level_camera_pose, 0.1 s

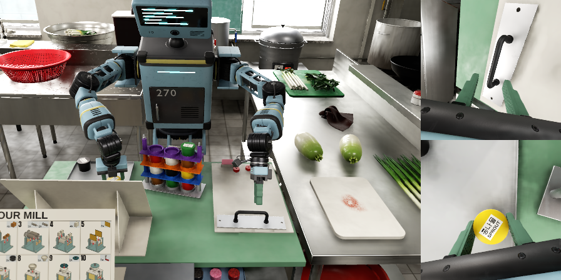R -360 832 1179, -8 96 28, 96 1 26, 55. L 192 792 1023, 0 85 -52, 1 52 85, 44. Base. Camera 1733, 1 47 88, 100 -3 0
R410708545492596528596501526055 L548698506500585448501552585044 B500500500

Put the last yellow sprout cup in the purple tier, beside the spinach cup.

R412701544491596526594499535049
